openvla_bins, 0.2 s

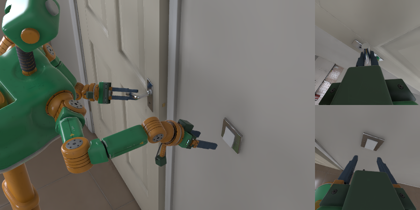R 137 102 1526, 64 16 75, 63 45 -64, 60. L -86 -39 1985, 98 6 -18, 5 -100 -6, 16. Camera 2432, 0 -67 -74

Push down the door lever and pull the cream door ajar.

128 128 128 128 128 128 191 107 130 121 146 126 140 0
